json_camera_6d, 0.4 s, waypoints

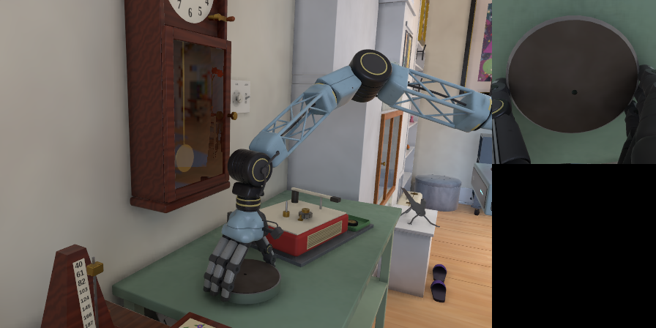R -3 281 934, -4 99 16, -68 9 -72, 152, tips 0 -101 170, 30 95 176, 0 100 172, -30 94 176. Camera 1220, 2 -98 -19
{"arm": {"position": [-0.003, 0.281, 0.934], "rotation": [0.728, 0.143, -0.670, -0.684, 0.089, -0.724], "gripper": 0.152, "thumb": [0.000, -0.101, 0.170], "index": [0.030, 0.095, 0.176], "middle": [0.000, 0.100, 0.172], "ring": [-0.030, 0.094, 0.176]}}

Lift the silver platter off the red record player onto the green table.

{"arm": {"position": [-0.002, 0.286, 0.935], "rotation": [0.728, 0.143, -0.671, -0.684, 0.089, -0.724], "gripper": 0.152, "thumb": [0.000, -0.079, 0.179], "index": [0.030, 0.080, 0.181], "middle": [0.000, 0.086, 0.178], "ring": [-0.030, 0.081, 0.181]}}
